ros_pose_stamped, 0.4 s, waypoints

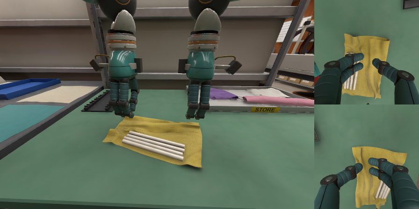R 460 -95 62, -4 0 -100, -99 11 4, 11, tips 0 -17 143, 12 11 144, -12 12 144. L 470 75 64, -4 0 -100, 98 -21 -4, 17, tips 0 20 144, 12 -14 145, -12 -14 145. Base. Head 0 26. Camera 200 0 211, 90 0 -44, 0 -100 0
right_pose: {position: {x: 0.4600, y: -0.0951, z: 0.0621}, orientation: {x: 0.669, y: -0.743, z: -0.013, w: 0.013}}
right_gripper: {position: 0.0113}
right_thumb: {thumb_x: 0.0000, thumb_y: -0.0167, thumb_z: 0.1427}
right_index: {index_x: 0.0115, index_y: 0.0114, index_z: 0.1441}
right_middle: {middle_x: -0.0115, middle_y: 0.0119, middle_z: 0.1439}
left_pose: {position: {x: 0.4700, y: 0.0752, z: 0.0636}, orientation: {x: -0.779, y: -0.627, z: 0.014, w: 0.013}}
left_gripper: {position: 0.0174}
left_thumb: {thumb_x: 0.0000, thumb_y: 0.0204, thumb_z: 0.1437}
left_index: {index_x: 0.0115, index_y: -0.0138, index_z: 0.1452}
left_middle: {middle_x: -0.0115, middle_y: -0.0143, middle_z: 0.1451}
base: {forward: 0.0000, left: 0.0000, turn_left: 0.000}
head: {pan: -0.002, tilt: 0.451}

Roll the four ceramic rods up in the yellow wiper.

right_pose: {position: {x: 0.4776, y: -0.0918, z: 0.0580}, orientation: {x: 0.669, y: -0.743, z: -0.012, w: 0.012}}
right_gripper: {position: 0.0218}
right_thumb: {thumb_x: 0.0000, thumb_y: -0.0202, thumb_z: 0.1454}
right_index: {index_x: 0.0115, index_y: 0.0187, index_z: 0.1469}
right_middle: {middle_x: -0.0115, middle_y: 0.0190, middle_z: 0.1467}
left_pose: {position: {x: 0.4879, y: 0.0680, z: 0.0593}, orientation: {x: -0.779, y: -0.627, z: 0.014, w: 0.013}}
left_gripper: {position: 0.0224}
left_thumb: {thumb_x: 0.0000, thumb_y: 0.0203, thumb_z: 0.1455}
left_index: {index_x: 0.0115, index_y: -0.0194, index_z: 0.1462}
left_middle: {middle_x: -0.0115, middle_y: -0.0190, middle_z: 0.1464}
